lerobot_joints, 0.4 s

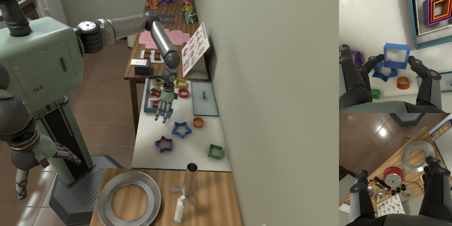R joints 145 38 -126 122 -70 36 76, 439 -205 355, 0 0 -100, 0 100 0, 126, tips 0 -75 145, 23 74 147, 0 74 147, -23 74 147. L joints 83 87 -101 119 -71 -7 46, 362 438 82, 2 -5 -100, -27 96 -6, 52, tips 0 37 145, 23 -97 134, 0 -33 147, -23 -98 133. Torso joints 770. Base. Camera 860 -241 896, -41 58 -70, 79 61 5
{"right_j1.pos": 145.0, "right_j2.pos": 38.5, "right_j3.pos": -125.8, "right_j4.pos": 121.8, "right_j5.pos": -70.4, "right_j6.pos": 35.8, "right_j7.pos": 76.2, "right_grip.pos": 100, "right_thumb_x.pos": 0.0, "right_thumb_y.pos": -75.3, "right_thumb_z.pos": 145.1, "right_index_x.pos": 23.0, "right_index_y.pos": 73.6, "right_index_z.pos": 146.7, "right_middle_x.pos": 0.0, "right_middle_y.pos": 73.6, "right_middle_z.pos": 146.7, "right_ring_x.pos": -23.0, "right_ring_y.pos": 73.6, "right_ring_z.pos": 146.7, "left_j1.pos": 82.7, "left_j2.pos": 87.4, "left_j3.pos": -101.0, "left_j4.pos": 118.9, "left_j5.pos": -71.4, "left_j6.pos": -7.2, "left_j7.pos": 45.9, "left_grip.pos": 41, "left_thumb_x.pos": 0.0, "left_thumb_y.pos": 37.0, "left_thumb_z.pos": 144.7, "left_index_x.pos": 23.0, "left_index_y.pos": -97.2, "left_index_z.pos": 133.8, "left_middle_x.pos": 0.0, "left_middle_y.pos": -32.9, "left_middle_z.pos": 146.6, "left_ring_x.pos": -23.0, "left_ring_y.pos": -98.0, "left_ring_z.pos": 133.3, "t1.pos": 770.5, "forward.pos": 0.0, "left.pos": 0.0, "turn_left.pos": 0.0}

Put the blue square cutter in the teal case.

{"right_j1.pos": 144.9, "right_j2.pos": 38.5, "right_j3.pos": -125.8, "right_j4.pos": 121.8, "right_j5.pos": -70.4, "right_j6.pos": 35.8, "right_j7.pos": 76.1, "right_grip.pos": 100, "right_thumb_x.pos": 0.0, "right_thumb_y.pos": -75.3, "right_thumb_z.pos": 145.1, "right_index_x.pos": 23.0, "right_index_y.pos": 73.6, "right_index_z.pos": 146.8, "right_middle_x.pos": 0.0, "right_middle_y.pos": 73.6, "right_middle_z.pos": 146.8, "right_ring_x.pos": -23.0, "right_ring_y.pos": 73.6, "right_ring_z.pos": 146.8, "left_j1.pos": 82.8, "left_j2.pos": 92.9, "left_j3.pos": -99.1, "left_j4.pos": 122.6, "left_j5.pos": -74.3, "left_j6.pos": -6.0, "left_j7.pos": 28.2, "left_grip.pos": 30, "left_thumb_x.pos": 0.0, "left_thumb_y.pos": 34.2, "left_thumb_z.pos": 144.1, "left_index_x.pos": 23.0, "left_index_y.pos": -93.7, "left_index_z.pos": 136.4, "left_middle_x.pos": 0.0, "left_middle_y.pos": -28.5, "left_middle_z.pos": 145.9, "left_ring_x.pos": -23.0, "left_ring_y.pos": -97.5, "left_ring_z.pos": 133.8, "t1.pos": 770.4, "forward.pos": 0.0, "left.pos": 0.0, "turn_left.pos": 0.0}
